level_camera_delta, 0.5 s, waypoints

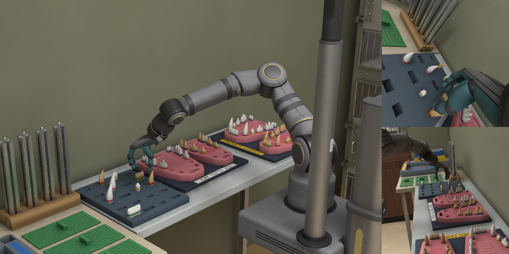R -150 715 1597, 1 100 0, -90 1 44, 38, tips 13 14 104, 17 65 105, 3 65 105. Base. Camera 1605, 0 34 94, 100 0 0

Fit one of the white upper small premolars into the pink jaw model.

R487498479501538502501t500500500i500501500m500500500 B500500500
